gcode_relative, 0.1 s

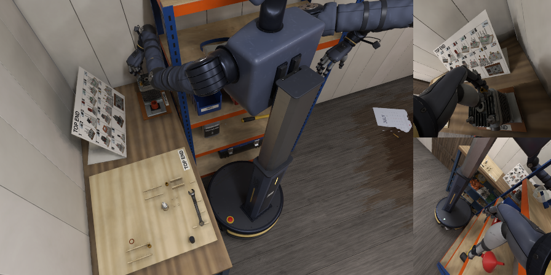R 17 -466 242, 0 0 -100, 13 99 0, 96, tips 15 -12 123, 21 106 124, 4 106 125, -13 107 122, -28 104 102. L 643 268 200, -1 0 -100, 0 -100 0, 2, tips 16 -38 124, 24 -55 126, 5 -55 125, -10 -43 56, -22 -42 51. Base. Camera -430 560 1135, 47 -30 -83, -59 -81 -4

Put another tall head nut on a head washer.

T2 G91 G1 X0.1 Y-0.1 Z-2.5 A0.0 B0.0 C0.0 S0.0
